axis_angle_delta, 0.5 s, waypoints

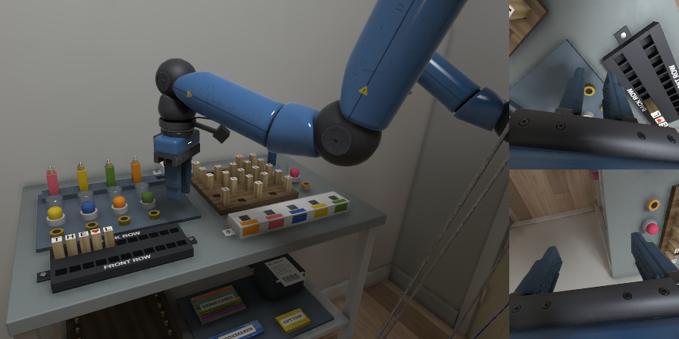R 455 -86 1028, 17 6 -98, -1 100 6, 94. L 442 436 937, 0 1 -100, -67 75 0, 27. Base. Camera -182 630 1255, 79 -47 -38, -49 -87 6

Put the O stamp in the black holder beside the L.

right position: 0.0 0.1 0.0
left position: 2.9 -13.1 0.0; rotation: 0.00 0.00 -1.00 56.9
base: 0.0 0.0 0.0
